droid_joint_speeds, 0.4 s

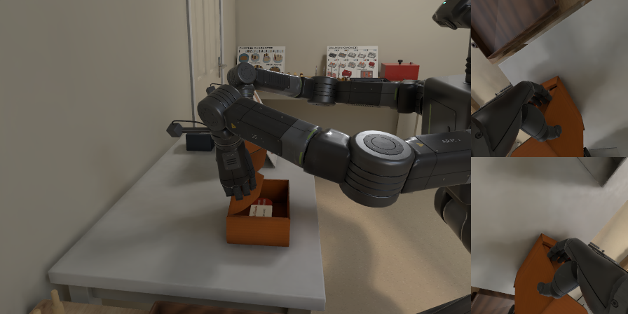R joints 93 25 -71 59 101 -98 135, 602 -92 980, 1 85 -52, -21 -51 -83, 57, tips 15 10 124, 21 83 125, 4 83 125, -12 84 121, -27 86 109. L joints 95 28 -75 60 105 -96 135, 600 114 980, 3 -85 -52, 22 -50 84, 57, tips 15 -11 124, 21 -83 126, 4 -83 125, -12 -84 122, -28 -85 109. Torso joints 231. Base. Camera 492 924 1330, 11 -93 -35, -99 -12 -1

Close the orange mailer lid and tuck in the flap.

[-0.16, 0.46, -0.01, 1.03, -0.28, 0.53, 0.34, 0.41, 0.000, 0.000, 0.000, 0.000, 0.000, 0.000, 0.000, 0.000, 0.000, 0.000, 0.000, 0.000, 0.000, 0.000, 0.000, -0.14, 0.45, 0.02, 1.00, -0.35, 0.52, 0.34, 0.41, 0.000, 0.000, 0.000, 0.000, 0.000, 0.000, 0.000, 0.000, 0.000, 0.000, 0.000, 0.000, 0.000, 0.000, 0.000, -0.002, 0.000, 0.000, 0.000]
